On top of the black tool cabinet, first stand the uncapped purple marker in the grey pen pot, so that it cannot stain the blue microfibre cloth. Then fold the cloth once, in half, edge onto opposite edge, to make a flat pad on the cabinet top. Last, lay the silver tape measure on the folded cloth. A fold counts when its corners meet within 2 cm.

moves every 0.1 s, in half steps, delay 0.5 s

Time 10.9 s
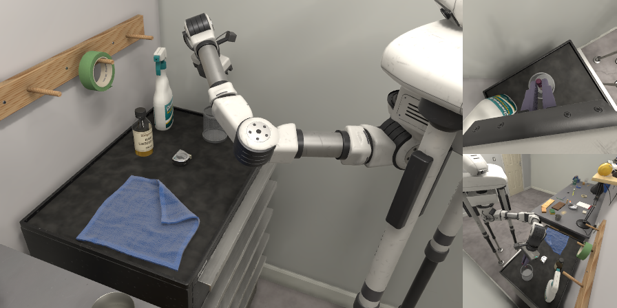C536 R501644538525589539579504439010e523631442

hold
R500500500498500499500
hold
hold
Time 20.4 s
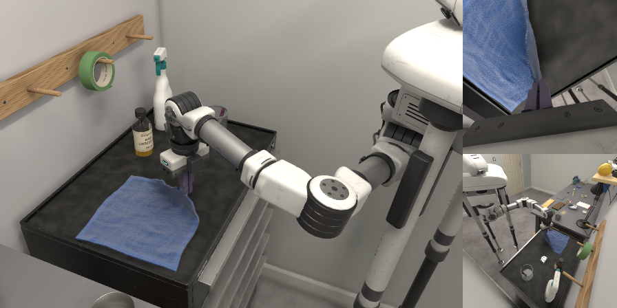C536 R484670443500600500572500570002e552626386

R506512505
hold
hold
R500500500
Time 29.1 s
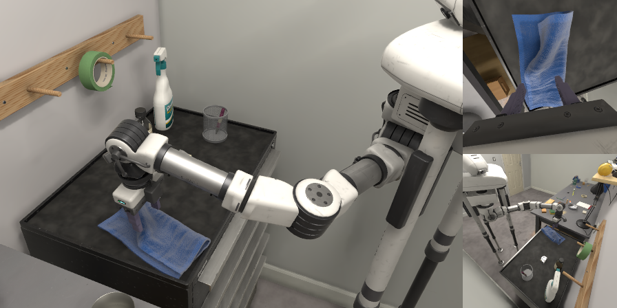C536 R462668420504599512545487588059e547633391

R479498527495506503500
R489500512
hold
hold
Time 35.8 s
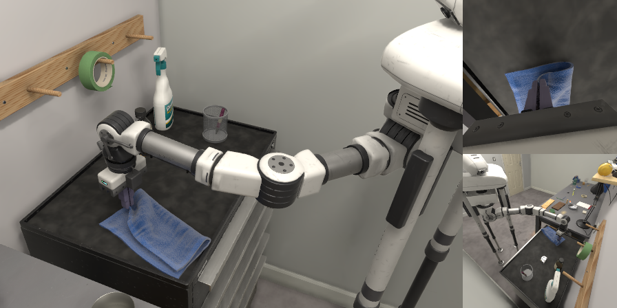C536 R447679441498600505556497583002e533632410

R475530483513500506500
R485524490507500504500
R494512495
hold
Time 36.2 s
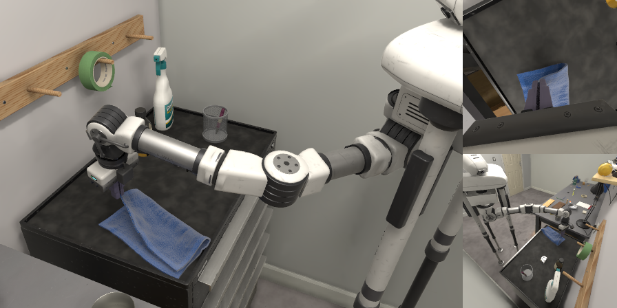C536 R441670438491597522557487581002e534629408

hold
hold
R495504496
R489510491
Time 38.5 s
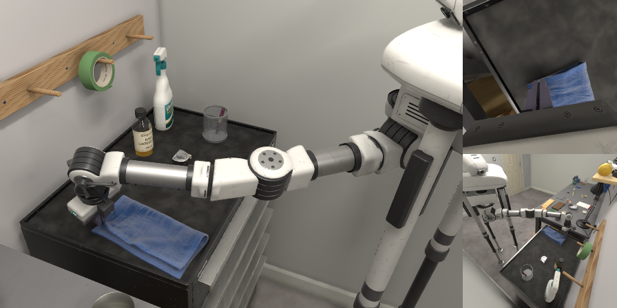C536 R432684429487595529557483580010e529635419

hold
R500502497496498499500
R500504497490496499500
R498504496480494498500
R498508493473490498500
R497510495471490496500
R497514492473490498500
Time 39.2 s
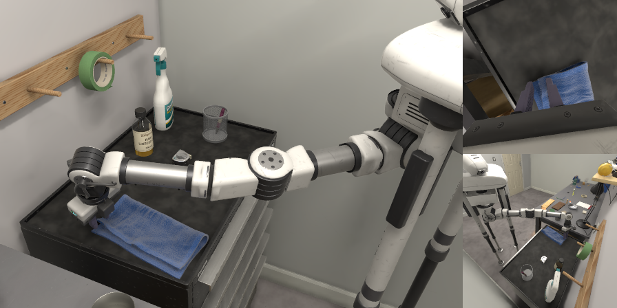C536 R432684429487595529557483580025e529635419

R495510493479492497500
R497508495484494500500
R497504497
hold
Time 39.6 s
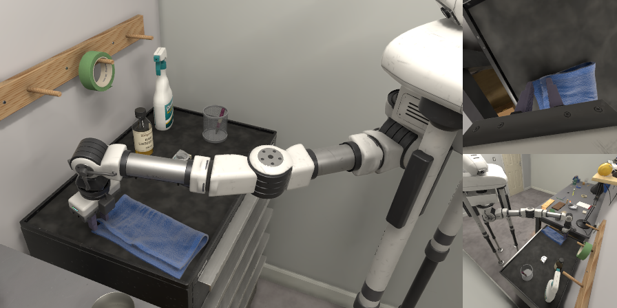C536 R431685428488598515553494585025e529634420

R500496500
R503488500500500497500
R510478495
R519472490500500497510
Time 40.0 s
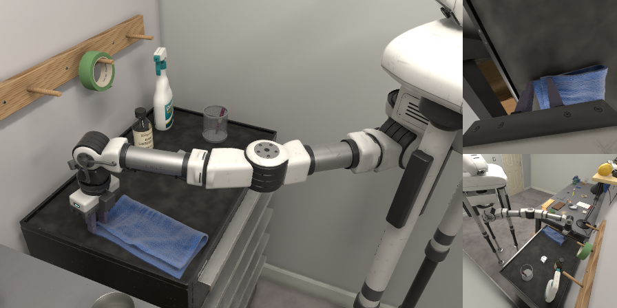C536 R431687427488599502549504587025e527633423

R538468480500498494500
R555468471501498493500
R573474463499496492500
R584482456501496490500
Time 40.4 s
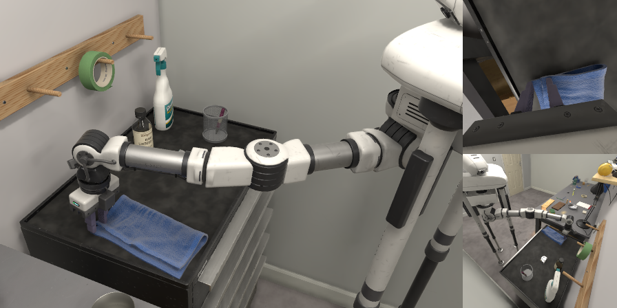C536 R431685427489599500548505588025e527632424

R581488462501498490500
R569492467501498490500
R549494477
R533496484501498496500
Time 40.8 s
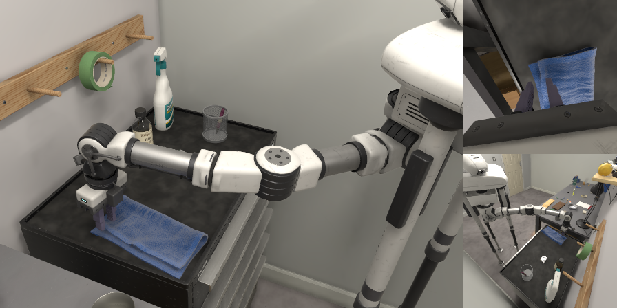C536 R439679423492600500547503588029e532630414

R515498492
hold
hold
hold
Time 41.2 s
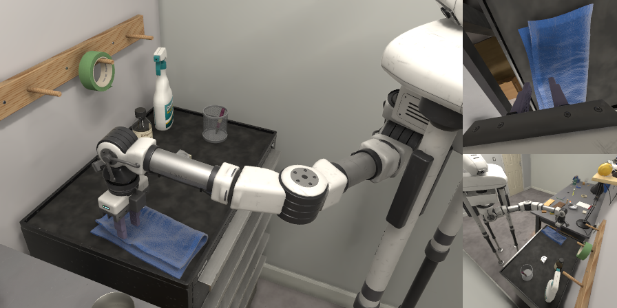C536 R453677416498600500546501589035e542629397

hold
R493508505
R485518508500502500500
R474534512500504500500
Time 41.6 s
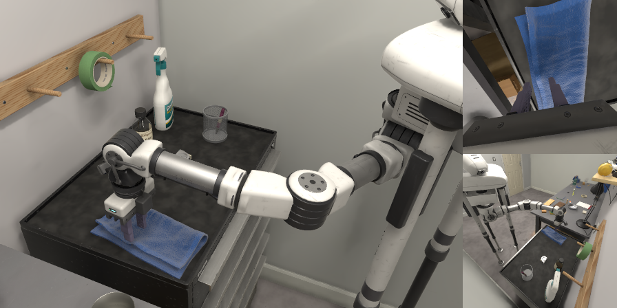C536 R457677414500600500545500589035e545629393

R468542512500506500500
R474542512
R485534508
R495522503500502500500
R497514500500502500492
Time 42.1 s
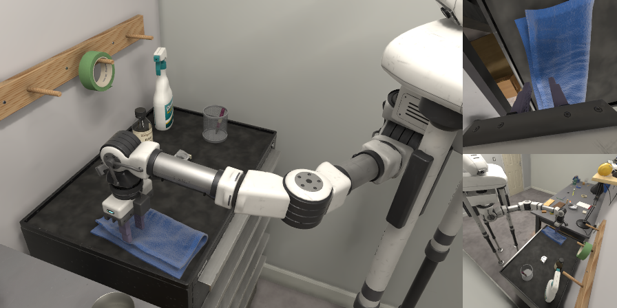C536 R455679415500600500546500589035e544630395

R502506501
R502502504500500500485
R503500505
R503502505500500500490
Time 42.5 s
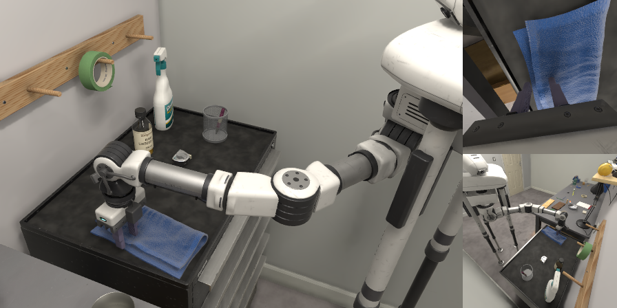C536 R451687417500600500548500588035e539633400

R503502505500500500490
R503502505500500500490
R505500507500500500490
R505502507500500500492
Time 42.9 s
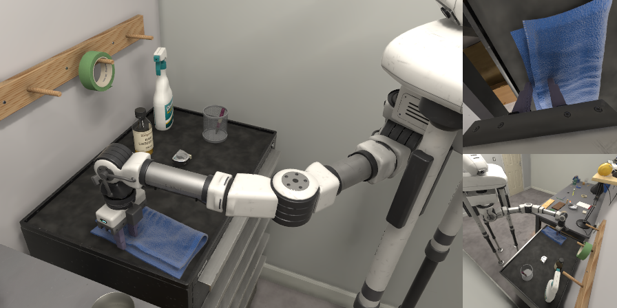C536 R451688417500600500549499587024e539634400

R503502505500500500495
R503502505
R502502504
hold
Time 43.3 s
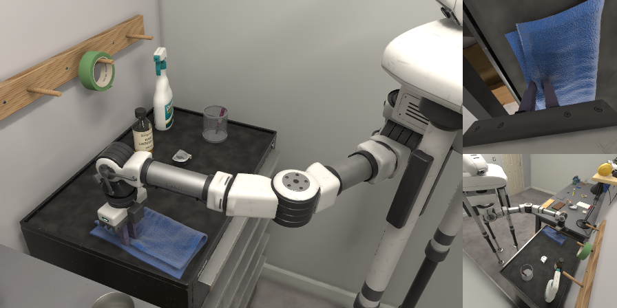C536 R452688418500600501549499587011e540634400

hold
R500502500500500500490
R500500500
R498494499
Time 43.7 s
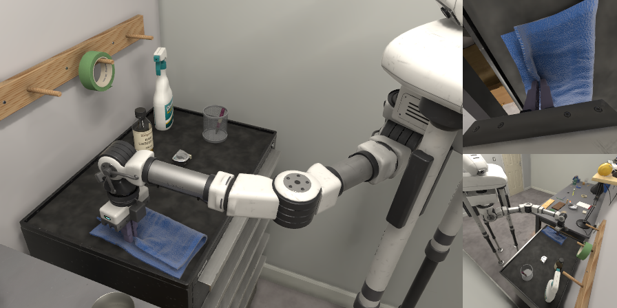C536 R452688419500600500549500587005e540634399

R497488497
R494478492500498500500
R492476485500494500500
R489480479500490500500
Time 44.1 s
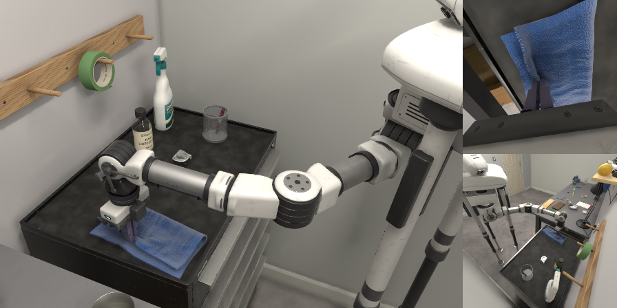C536 R452688420500600501549499587004e540634399

R489488479498490499500
R492492482
R494496489499496502500
hold
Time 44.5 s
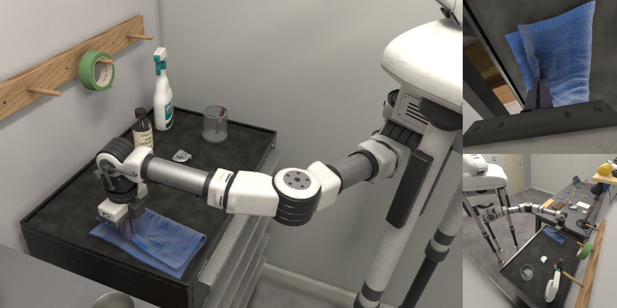C536 R452684418500600501548499588003e540633400

hold
R500500500
hold
hold
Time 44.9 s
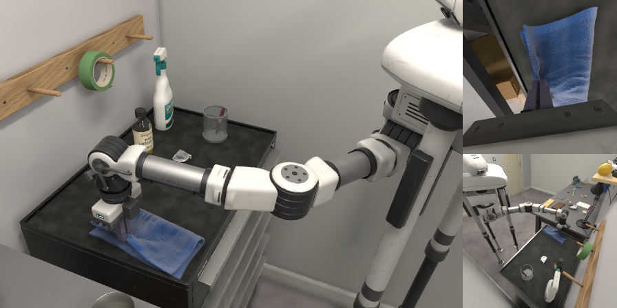C536 R450682415501600500543500590003e538631401

R501504498504500498500
R503508500510500495500
R504512498515498492500
R505514497519500490500
R505514497518500492500
R505512497514500493500
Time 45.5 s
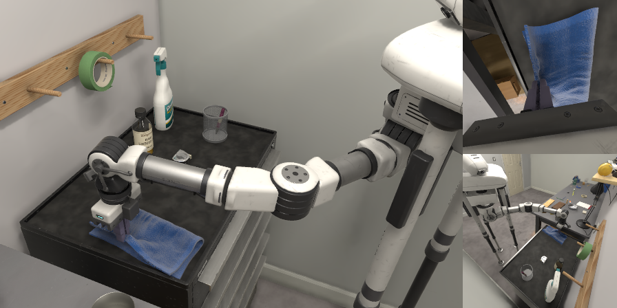C536 R450682414500600500542500591003e539631401

hold
R500502500504500498540
hold
R500500500
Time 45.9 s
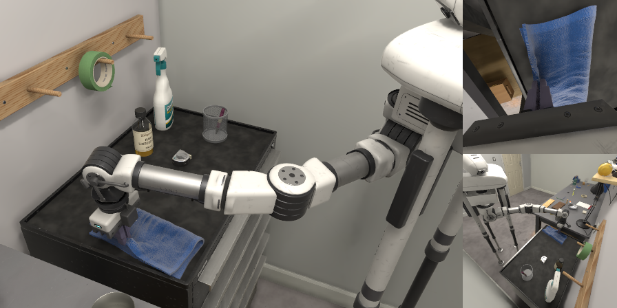C536 R451684414505599511542488590003e538633403

hold
hold
hold
hold
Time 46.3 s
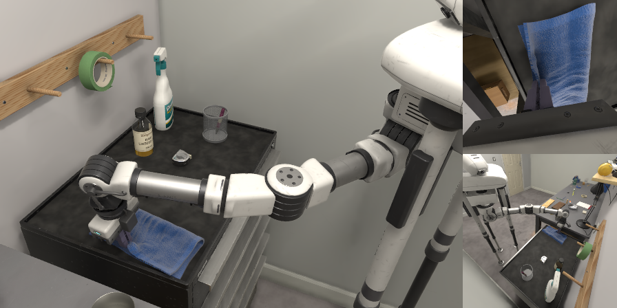C536 R451685414507599516542483589003e537634404

hold
hold
hold
R500492500500502500500
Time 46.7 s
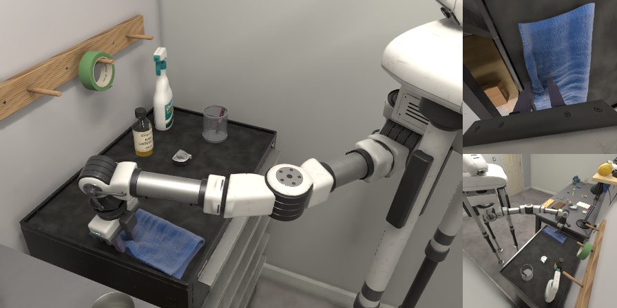C536 R451685414507598516542482589036e537634404

R500484500499506502500
R503474500499512502500
R505470497499514502500e503494497
R504478498500512500500e500506500
Re497520503
R500500500500502500500
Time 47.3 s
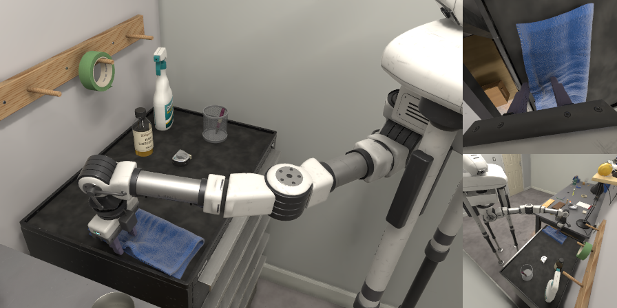C536 R451684414508598516543482589043e537634404

hold
R503496497499504502490
R511488496499516502500
R519484493499528504500
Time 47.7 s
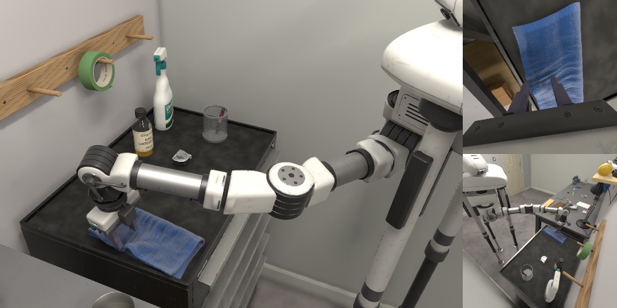C536 R452680413508599515549483585043e537633404

R525488490499536504500
R529496488499538504500
R529500491500538503500
R530502489499538504500
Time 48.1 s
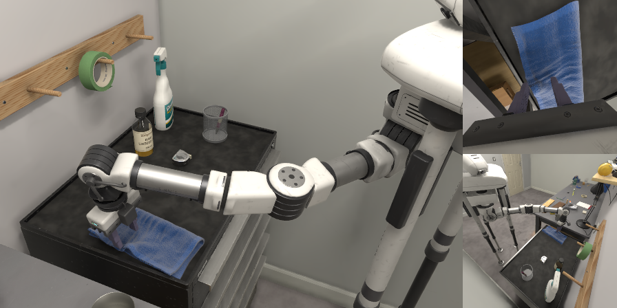C536 R452680413508599514551484585043e537633404

R529500488499538504500
R529500488499538504500
R529500488499540504500
R530502489499540504500
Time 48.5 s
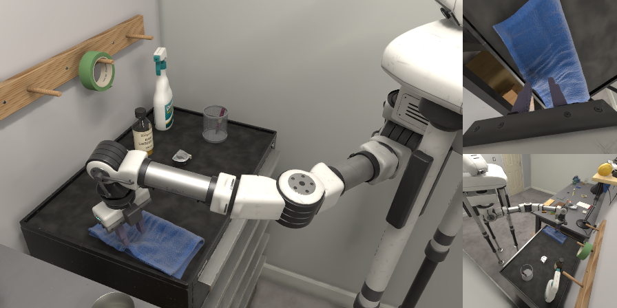C536 R457678411508599511571487569033e541633398

R529500488499538504500
R528500490500538503500
R528500490499538504500
R530502489499538504500
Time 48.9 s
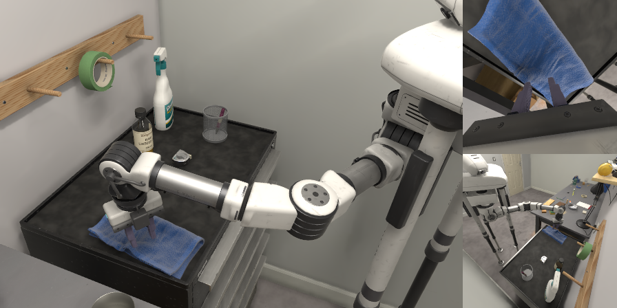C536 R462678409508599508586489550033e546634392

R530500489499538504500e522566487
R528500490499538504500e519568490
R528504490499538504500e523540486
R529500488499538504500e531502477
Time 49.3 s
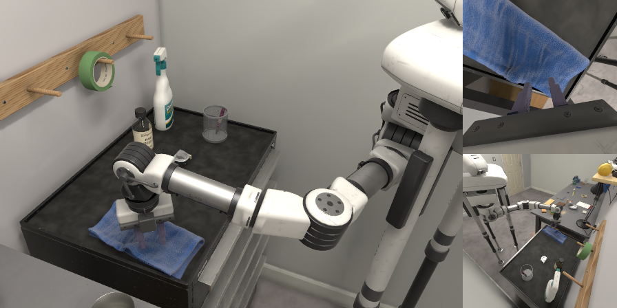C536 R468678407506600505597493525033e552634386

R530500489499538504500
R526500491499536504500
R524500491500534503500
R519500493500526503500e518520492
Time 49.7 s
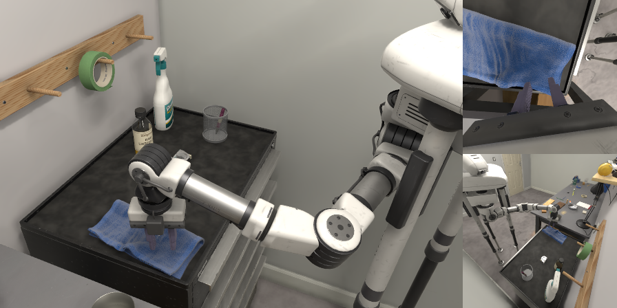C536 R475678405504600502600496495033e557643383

R512500495500518503500e508530499
R507502498499510502500e503526503
hold
R501500498500502500500
